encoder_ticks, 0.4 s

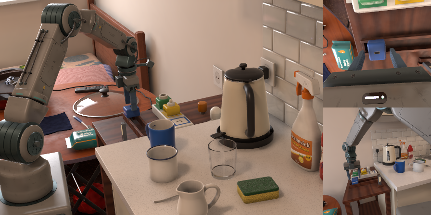R joints -50 39 -4 86 3 55 38, 450 427 53, 0 1 -100, 12 -99 -1, 63. Torso joints 506. Camera 166 -1399 814, 20 90 -39, 97 -24 -7
1478,2494,2004,3028,2087,2668,2486,63,506

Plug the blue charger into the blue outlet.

1476,2515,2003,3042,2085,2630,2488,63,506
